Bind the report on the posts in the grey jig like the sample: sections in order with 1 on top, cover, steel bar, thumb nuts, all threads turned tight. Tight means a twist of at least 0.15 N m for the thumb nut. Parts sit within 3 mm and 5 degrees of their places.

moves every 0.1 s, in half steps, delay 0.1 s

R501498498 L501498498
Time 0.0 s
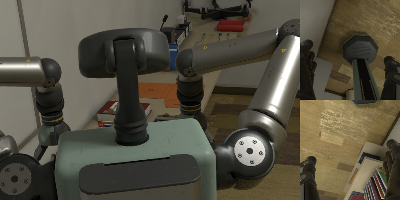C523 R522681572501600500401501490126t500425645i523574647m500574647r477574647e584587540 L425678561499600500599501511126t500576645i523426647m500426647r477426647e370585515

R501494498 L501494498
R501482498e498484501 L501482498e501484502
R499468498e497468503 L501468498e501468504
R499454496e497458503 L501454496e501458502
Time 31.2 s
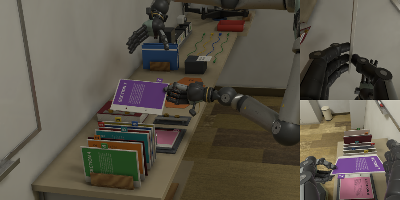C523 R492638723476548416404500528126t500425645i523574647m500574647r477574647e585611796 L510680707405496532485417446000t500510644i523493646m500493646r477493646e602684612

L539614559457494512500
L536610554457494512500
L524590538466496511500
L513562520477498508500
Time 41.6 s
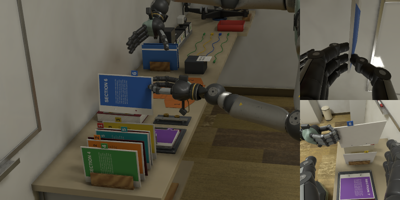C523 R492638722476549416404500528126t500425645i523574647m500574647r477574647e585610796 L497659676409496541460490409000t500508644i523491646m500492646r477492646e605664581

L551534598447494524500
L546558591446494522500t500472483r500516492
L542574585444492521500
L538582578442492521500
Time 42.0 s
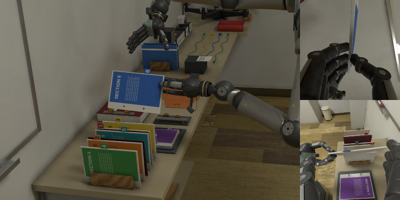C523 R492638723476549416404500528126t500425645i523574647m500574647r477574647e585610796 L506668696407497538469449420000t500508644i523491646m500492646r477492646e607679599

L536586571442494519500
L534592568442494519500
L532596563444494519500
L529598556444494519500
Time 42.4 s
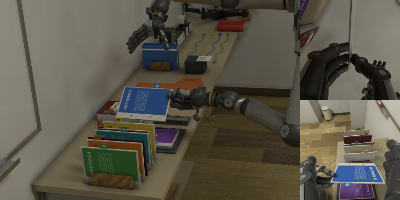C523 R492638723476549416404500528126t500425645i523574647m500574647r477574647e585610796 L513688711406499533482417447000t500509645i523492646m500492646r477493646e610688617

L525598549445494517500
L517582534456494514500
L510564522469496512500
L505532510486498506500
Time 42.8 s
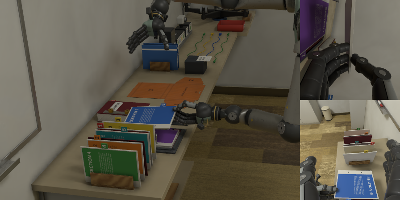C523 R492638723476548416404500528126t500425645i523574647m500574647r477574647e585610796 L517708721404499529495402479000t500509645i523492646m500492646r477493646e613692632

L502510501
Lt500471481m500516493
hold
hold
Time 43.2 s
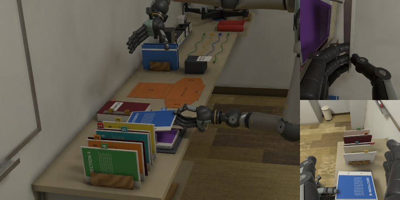C523 R492638723476548416404500528126t500425645i523574647m500574647r477574647e585610796 L517711721404499528496401483000t500509645i523492646m500492646r477493646e613692635

hold
hold
L501498496
hold
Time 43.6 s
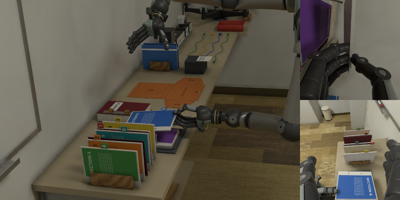C523 R492638723476548416404500528126t500425645i523574647m500574647r477574647e585611796 L517711721404499528496402483000t500509645i523492646m500492646r477493646e613692634

hold
hold
L502504501499500504500
L504512501500498508500
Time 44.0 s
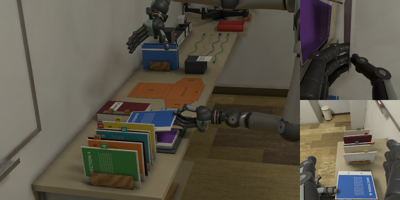C523 R492638723476548416404500528126t500425645i523574647m500574647r477574647e585611796 L517711721404499528496402483000t500509645i523492646m500493646r477493646e613692634

L504514501500498508500
L504514501500498508500
L504514501
L502514499499498502500
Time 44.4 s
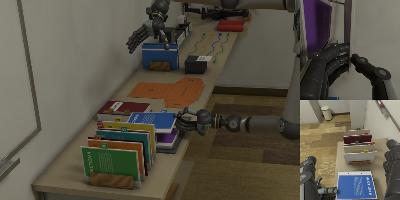C523 R492638723476548416404500528126t500425645i523574647m500574647r477574647e585610796 L517715722404494527502401484000t500509645i523492646m500493646r477493646e614693638

L501516496
L502514499
L502508499
hold
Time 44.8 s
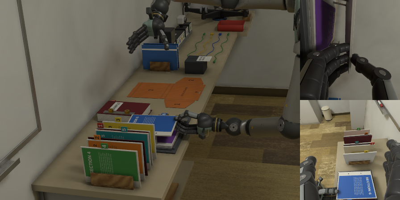C523 R492638723476548416404500528126t500425645i523574647m500574647r477574647e585610796 L517718721404494526502401484000t500509645i523492646m500493646r477493646e614693640

hold
hold
L500506500492502483500t500484492i500508497m500508497r500507497
L498512501484504468500t500501500i500501500m500501500r500501500
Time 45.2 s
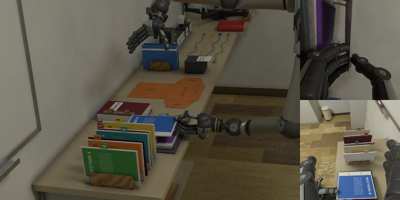C523 R492638723476548416404500528126t500425645i523574647m500574647r477574647e585611796 L517719721404496526500401484000t500509645i523492646m500493646r477493646e614693640

L496514501482504463500i500499500m500499500r500499500
L498514501482504463500
L496514501480506463500t500500499i500498500m500499500r500499500
L496514501480506463500i500498500m500499500r500500499e470490487
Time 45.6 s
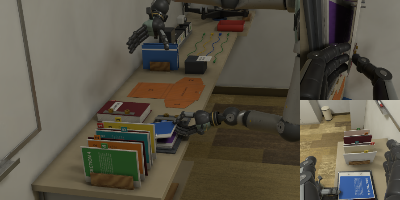C523 R492638723475548416404500528126t500425645i523574647m500574647r477574647e585611796 L517722722407525528473404499003t500512645i523491646m500491646r477490647e612692634

L498514499483504466500t500505499i500495500m500495499r500497499e461488491
L506510500488502471500t500506499i500495500m500493499r500495499e461488491
L526500495494500484500t500506500m500494500r500494500e472490481
L542488485504500495500t500503501i500498501m500497501r500495501e486492471
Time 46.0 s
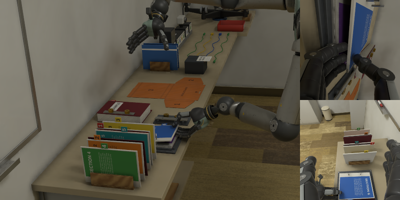C523 R492638723476548416404500528126t500425645i523574647m500574647r477574647e585610796 L517726722417549527452413510011t500515644i523487646m500486646r477486646e606690631

L545474474513498498500i500499501m500500501r500498501e505492456
L535466460524496497500t500499501m500500501r500500501e517492442
L508468438538492497500t500497499i500501500m500501500r500501500e520482416
L482474420551490496500t500499500i500501500m500501500r500502500
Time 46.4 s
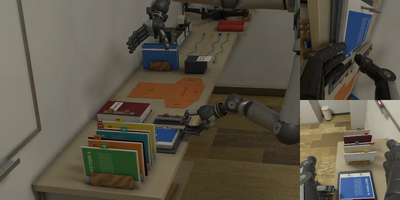C523 R493638723476548416404500528126t500425645i523574647m500574647r477574647e585610796 L525720715418547531449414498015t500517645i523485647m500484647r477483647e606688621

L466476409558488494500r500502500
L461480405558488494500t500499500m500502500r500502500
L461480405558488494500t500499500m500501500
L462480408558490494500
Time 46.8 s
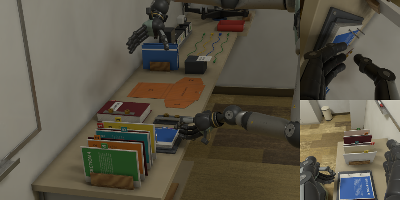C523 R492638722476549416404500528126t500425645i523574647m500574647r477574647e585610796 L518715696416535541448425459012t500516645i523486647m500486647r477485647e610680599

L462482408557488496500i500501500m500501500r500501500
L460484407557488496500
L462482410558488494500r500501500
L462482410558488494500
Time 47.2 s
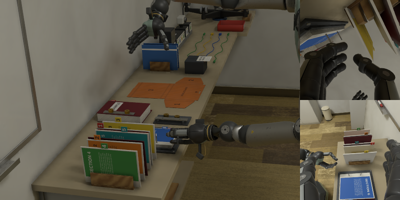C523 R492638722476549416404500528126t500425645i523574647m500574647r477574647e585610796 L509711676414519547450453427011t500515645i523486647m500487647r477486647e613671586

L463484412558488494500t500499500i500501500m500501500r500501500
L462484416556488495500
L464490437545490496500
L468496461534492497500
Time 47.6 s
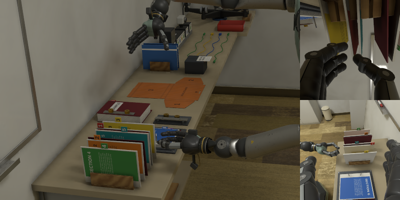C523 R492638722476549416404500528126t500425645i523574647m500574647r477574647e585610796 L500708657411504545455489411009t500515645i523487647m500487647r477487647e616668582

L480498484517496499500
L493498496504498499500
hold
hold
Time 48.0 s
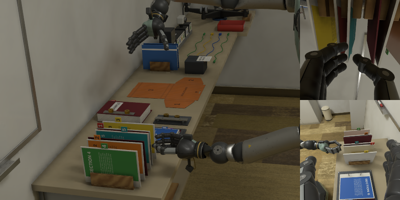C523 R492638722476549416404500528126t500425645i523574647m500574647r477574647e585610796 L496708653410500543457500410009t500514645i523487647m500487647r477487647e616670584

L503498503
hold
L503498505
L503496505
hold
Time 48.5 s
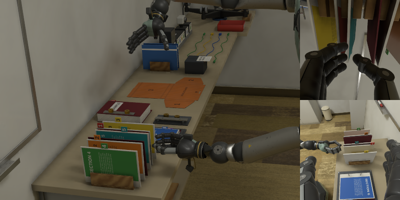C523 R492638722476549416404500528126t500425645i523574647m500574647r477574647e585610796 L496708654409500542458500409009t500514645i523487647m500487647r477487647e616670584

hold
hold
L485496514504500499500
L469494526
